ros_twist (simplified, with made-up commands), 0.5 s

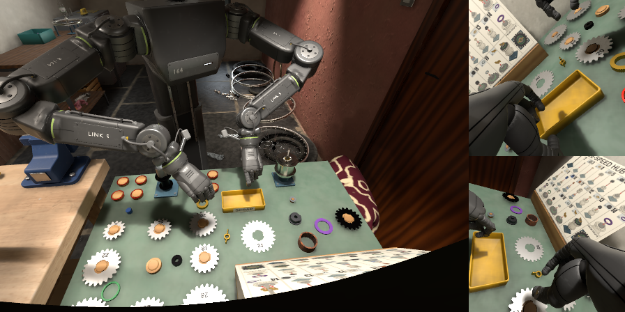R 470 -186 932, -5 20 -98, 97 26 0, 10, tips 13 23 105, 13 55 105, 5 37 62, -9 34 55, -18 33 50. L 450 -21 864, 0 0 -100, -87 50 0, 25, tips 13 -14 91, 13 -65 91, 5 -37 62, -8 -34 55, -18 -33 50. Base. Camera 820 -345 1404, -60 44 -66, 60 80 0

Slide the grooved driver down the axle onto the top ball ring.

right_twist: {linear: {x: 0.001, y: 0.000, z: 0.000}, angular: {x: 0.00, y: 0.00, z: 0.00}}
right_gripper: {position: 0.011}
right_thumb: {thumb_x: 0.000, thumb_y: 0.000, thumb_z: 0.000}
right_index: {index_x: 0.000, index_y: 0.000, index_z: 0.000}
right_middle: {middle_x: 0.000, middle_y: 0.000, middle_z: 0.000}
right_ring: {ring_x: 0.000, ring_y: 0.000, ring_z: 0.000}
right_little: {little_x: 0.000, little_y: 0.000, little_z: 0.000}
left_twist: {linear: {x: 0.001, y: 0.001, z: 0.000}, angular: {x: 0.00, y: 0.00, z: 0.00}}
left_gripper: {position: 0.025}
left_thumb: {thumb_x: 0.000, thumb_y: 0.000, thumb_z: 0.000}
left_index: {index_x: 0.000, index_y: 0.000, index_z: 0.000}
left_middle: {middle_x: 0.000, middle_y: 0.000, middle_z: 0.000}
left_ring: {ring_x: 0.000, ring_y: 0.000, ring_z: 0.000}
left_little: {little_x: 0.000, little_y: 0.000, little_z: 0.000}
cmd_vel: {linear: {x: 0.233, y: 0.065}, angular: {z: -0.001}}
